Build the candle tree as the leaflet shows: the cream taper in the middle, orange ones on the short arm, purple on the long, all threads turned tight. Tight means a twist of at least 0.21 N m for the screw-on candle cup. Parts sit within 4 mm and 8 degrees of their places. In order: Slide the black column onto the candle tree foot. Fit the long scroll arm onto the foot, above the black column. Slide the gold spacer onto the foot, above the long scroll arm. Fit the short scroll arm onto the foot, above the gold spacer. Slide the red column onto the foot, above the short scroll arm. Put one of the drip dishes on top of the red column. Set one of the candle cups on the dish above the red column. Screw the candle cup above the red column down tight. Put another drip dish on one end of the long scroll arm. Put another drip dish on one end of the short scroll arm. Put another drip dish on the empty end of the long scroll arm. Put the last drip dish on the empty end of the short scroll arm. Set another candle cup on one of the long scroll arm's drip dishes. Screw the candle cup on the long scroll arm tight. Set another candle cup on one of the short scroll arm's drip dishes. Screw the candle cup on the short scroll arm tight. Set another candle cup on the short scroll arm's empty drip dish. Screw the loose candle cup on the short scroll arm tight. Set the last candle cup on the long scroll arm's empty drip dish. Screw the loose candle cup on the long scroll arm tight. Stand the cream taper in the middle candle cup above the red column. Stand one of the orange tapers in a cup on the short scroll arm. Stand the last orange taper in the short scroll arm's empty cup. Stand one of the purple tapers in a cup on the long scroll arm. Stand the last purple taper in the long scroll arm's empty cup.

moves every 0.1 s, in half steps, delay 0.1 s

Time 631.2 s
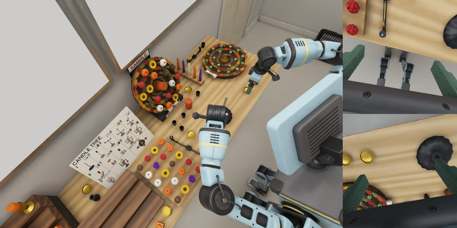C562 R594716398501600500441501419110e670656390 L529716329500600501559500581110e521674253

hold
R500494500 L500494500e496506501
R502478499e502478495 L502478499e490514508
R502462499501500502500e503462492 L502460499501500502500e491510510
R499450498e503454490 L500450500e496498512
R499446498e499452492 L500446500e501488513
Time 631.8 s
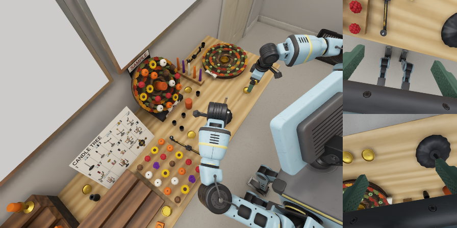C562 R594709398500600501441500419110e671652389 L529709329499600501559500580110e520676254

R500452500e499454492 L500454500e504482509
R501460502e498458494 L500462500e504480505
R498472501e497462497 L498472501e504486505
R498486501499500498500e494470500 L499486503499500498500e502494506
R499500503 L498502501e498506505
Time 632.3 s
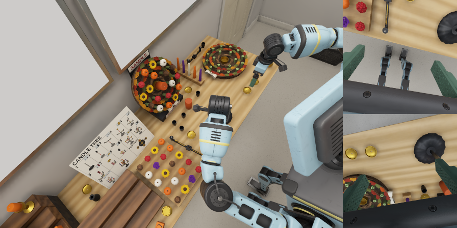C562 R594698397500600500441500419110e670639387 L529698329499600501559500581110e521671257

L498506501
R500502500
hold
L502498499
R498492518504502505487e511508506 L495502493500494500500
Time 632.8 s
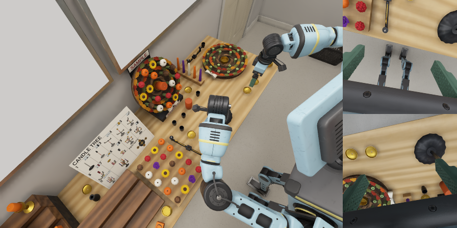C562 R594699398501600500441501419110e670638388 L529698329500600500559500580110e521672257

R495484549514504514500e525522516 L483506485500480500500e493488477
R497470587525504525483e543522516 L466512468499460498494e489472455
R503452623536506533500e556518511 L446516450499438496500e488462432
R510436642545506538487 L432522436499424496490e482478421
R519430643546506536500 L428526431500418496500e479502424
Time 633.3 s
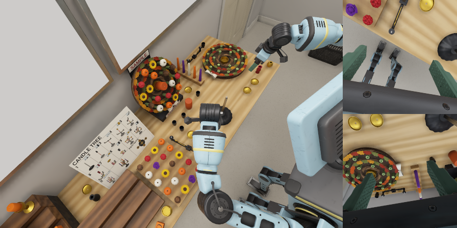C562 R594690420481596522437505422078e678642391 L519702320502600500526500597100e519667248

R531426640547506533488 L426526432500416494496
R542420636550504530500 L425524433500414496500
R553418630551504525500 L426526432500416496496
R563416624552504523500 L426526432502416495500
R572416618555502519500 L425526435503416497495
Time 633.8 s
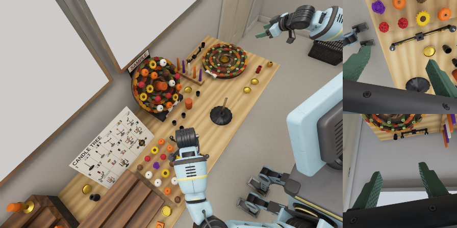C562 R604670457458568561431520430060e694650392 L499709301506600504448500585091e514670228

R582416612557502514500 L425526435504416499500e499508438
R593418606560502511500 L425526435504414499496
R600420596564500505500 L425524435504416499500
R602432585566498500500 L422530432504416499495
R593446569566496494500 L423526434504416500500
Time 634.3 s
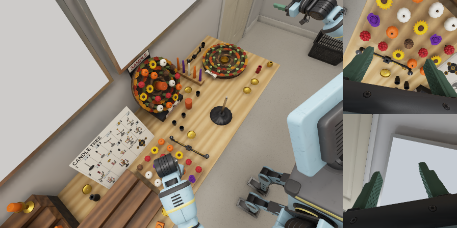C562 R628648486453521586428547449060e708665394 L478716283502599511402500521078e513675211

R579466553563496486500 L425524435504418500496
R559484535559494481500 L429524438505422502500
R539496523550494480500 L436522446503430503495
R520506512537494484500 L452516459501448502500
R506510504525494486500 L467510470501464502500
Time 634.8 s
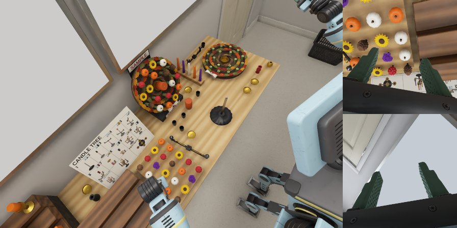C562 R645642497447483583440577478060e713685395 L459723266492599514413500450068e514679202

R501514502519494488500 L473510476501470502500e502498493
R500512500519496488500 L473510476501472502500e500498496
R498512501519496488500 L472508477503472501500e500500496
R496516501516494487500 L473510476501472502496
R493518498516494485500 L474506478501472502500
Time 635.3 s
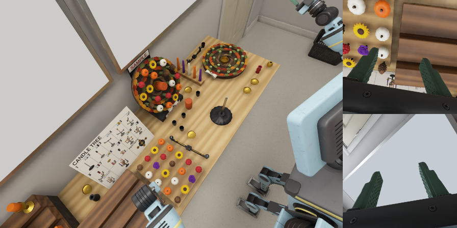C562 R644646497440474576450586489060e713691395 L451726259488598512431500427068e515680201

R488522496516494485500 L474508478501474502500
R485524495516494485500 L475508480501474502500
R485522495516494485500 L477508479501474502500
R485522495516492485500 L476508477501474502500
R475532490519490482500 L472510472501468502497
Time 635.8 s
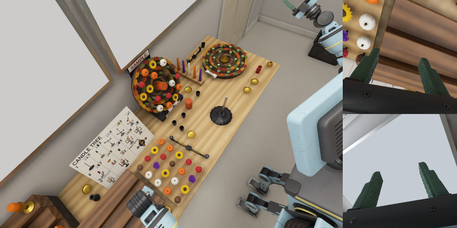C562 R641651496432473568463593500060e712696396 L444728253483598509452500412064e514680201

R447562480529482469500e458566512 L460514464501456502500
R420590467538472455500e444568515 L454516460501452502497
R403606456541464450500e441554514 L464512467499462503500
R406604453539464451500e449532511 L479506480499476503500
R425588456531470458500e463514510 L492502490
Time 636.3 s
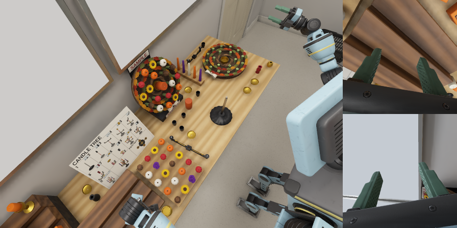C562 R622673487410484540494597525060e700712399 L434731244480598503486500401060e513682205

R441572463523476465500
R448566465520478469500e456520508 L500500500
R454558469518478474500e422544504
R464546473513482478500e396552502
R478532481507490484500e414538499
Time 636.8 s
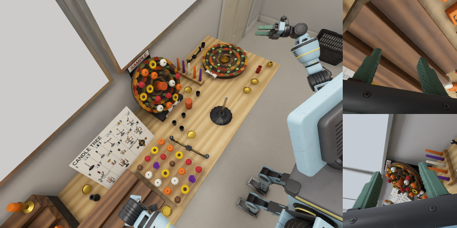C562 R607691477402506517514588546060e686719401 L434731243479598502489500401060e513682206

R493514492e459516499
R502502499499500498500
hold
hold
hold
hold
